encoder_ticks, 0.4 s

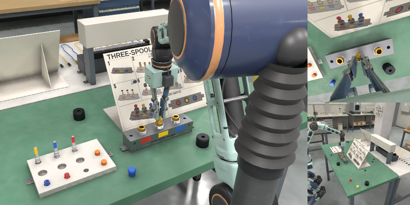R joints 6 22 -8 93 4 64 -15, 522 -104 107, 2 0 -100, 0 -100 0, 14. Torso joints 259. Base. Camera -265 410 695, 73 -46 -50, -52 -85 2
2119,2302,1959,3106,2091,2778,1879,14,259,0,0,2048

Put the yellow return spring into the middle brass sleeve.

2119,2310,1960,3121,2093,2754,1878,0,259,0,0,2048
